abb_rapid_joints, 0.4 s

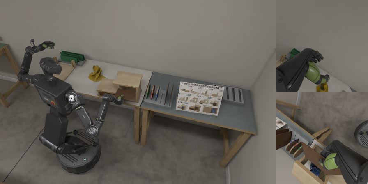R joints -46 54 69 136 -113 78 -1, 350 -488 232, 98 3 -19, -17 -28 -95, 0, tips 12 38 124, 19 52 125, 3 49 124, -12 47 118, -27 48 109. L joints -7 69 62 123 83 -69 90, 398 407 460, 67 -69 -26, -72 -70 -2, 60, tips 15 -10 124, 21 -85 126, 4 -84 126, -13 -85 122, -28 -87 109. Torso joints 460. Base. Camera -617 -1210 1528, 60 35 -71, 52 -86 1
T_ROB_R: MoveAbsJ [-45.6,53.7,69.4,135.6,-113.1,78.5,-1.0], vmax, fine, tool0;
T_ROB_R: g_MoveTo 0.0;
T_ROB_R: Set_thumb [12.1,37.6,124.1];
T_ROB_R: Set_index [18.9,52.2,124.5];
T_ROB_R: Set_middle [2.8,49.5,124.4];
T_ROB_R: Set_ring [-12.0,46.8,118.4];
T_ROB_R: Set_little [-26.6,47.9,108.8];
T_ROB_L: MoveAbsJ [-7.4,68.9,62.3,122.6,83.2,-69.3,90.0], vmax, fine, tool0;
T_ROB_L: g_MoveTo 59.7;
T_ROB_L: Set_thumb [15.2,-9.9,124.3];
T_ROB_L: Set_index [21.2,-84.7,125.8];
T_ROB_L: Set_middle [4.2,-84.4,125.6];
T_ROB_L: Set_ring [-12.7,-84.9,122.0];
T_ROB_L: Set_little [-27.7,-86.7,108.8];
Set_torso [460.3];
Set_base [0.0,0.0,0.0];

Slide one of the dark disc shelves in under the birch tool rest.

T_ROB_R: MoveAbsJ [-43.9,38.9,62.4,135.3,-115.9,62.9,-10.3], vmax, fine, tool0;
T_ROB_R: Set_thumb [18.5,72.5,106.1];
T_ROB_R: Set_index [19.6,38.4,118.1];
T_ROB_R: Set_middle [4.8,38.2,117.4];
T_ROB_R: Set_ring [-11.6,44.9,117.5];
T_ROB_R: Set_little [-26.7,47.9,108.9];
T_ROB_L: g_MoveTo 59.8;
T_ROB_L: Set_thumb [15.2,-9.6,124.3];
T_ROB_L: Set_middle [4.3,-85.1,125.6];
T_ROB_L: Set_ring [-12.7,-85.1,122.0];
T_ROB_L: Set_little [-27.8,-86.6,108.8];
Set_base [-0.1,-0.2,0.0];
